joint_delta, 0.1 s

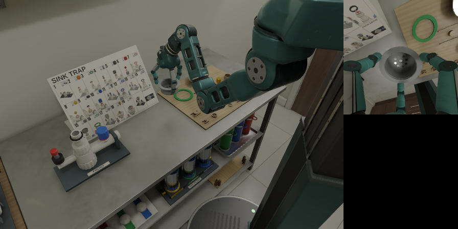R joints 48 34 104 32 -108 147, 432 -307 167, 0 0 -100, -100 -5 0, 94, tips 0 -57 153, 48 28 152, -47 27 152. Torso joints 654. Base. Camera 171 529 783, 21 -70 -68, -96 -27 -2

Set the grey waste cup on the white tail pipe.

R460543444523494466485t500504500i492495499m507495499 B500500500
